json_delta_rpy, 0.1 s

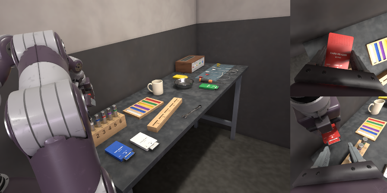R 512 174 191, 76 35 -55, 41 -91 -1, 59. L 600 254 173, 32 23 -92, 61 -79 1, 72. Base. Camera -68 -379 531, 84 36 -41, 34 -93 -12

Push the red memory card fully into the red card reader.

{"right": {"position": {"x": 10.9, "y": -27.8, "z": -0.3}, "rotation": {"roll": -0.8, "pitch": 1.5, "yaw": -2.9}, "grip": 0.80}, "left": {"position": {"x": 2.2, "y": -2.9, "z": -12.5}, "rotation": {"roll": 0.0, "pitch": -0.2, "yaw": 1.5}, "grip": 0.66}}
